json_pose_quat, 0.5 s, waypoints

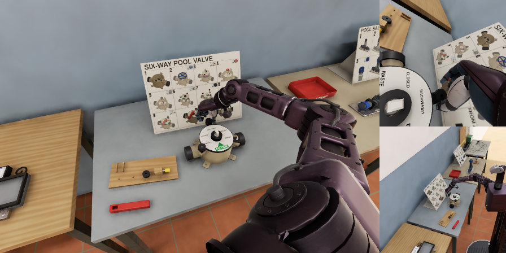R 481 -413 922, 0 -1 -100, 87 49 0, 25, tips -1 11 103, 13 60 105, 5 37 62, -8 34 56, -18 33 50. Base. Camera 114 -56 1463, 53 -40 -75, -61 -79 0
{"arm": {"position": [0.481, -0.413, 0.922], "rotation": [0.003, 0.503, 0.864, -0.004], "gripper": 0.025, "thumb": [-0.001, 0.011, 0.103], "index": [0.013, 0.060, 0.105], "middle": [0.005, 0.037, 0.062], "ring": [-0.008, 0.034, 0.056], "little": [-0.018, 0.033, 0.050]}, "base": [0.000, 0.000, 0.000]}

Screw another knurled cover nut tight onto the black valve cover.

{"arm": {"position": [0.472, -0.427, 0.922], "rotation": [0.000, 0.503, 0.864, -0.001], "gripper": 0.017, "thumb": [0.014, 0.018, 0.104], "index": [0.012, 0.060, 0.105], "middle": [0.006, 0.037, 0.062], "ring": [-0.008, 0.034, 0.055], "little": [-0.017, 0.033, 0.049]}, "base": [0.000, 0.000, 0.002]}
